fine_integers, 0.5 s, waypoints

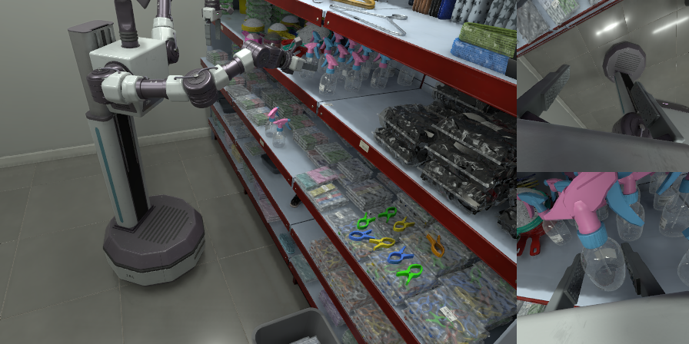R 722 212 1150, 58 75 -31, 79 -61 0, 57. L 251 349 1166, 0 0 -100, 0 -100 0, 104. Camera 879 -1138 1592, -20 78 -59, 96 28 4
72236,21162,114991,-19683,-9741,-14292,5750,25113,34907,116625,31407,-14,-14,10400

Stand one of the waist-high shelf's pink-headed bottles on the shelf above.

72117,20986,115006,-19686,-9737,-14290,5193,25104,34934,116612,31416,-16,1,10400
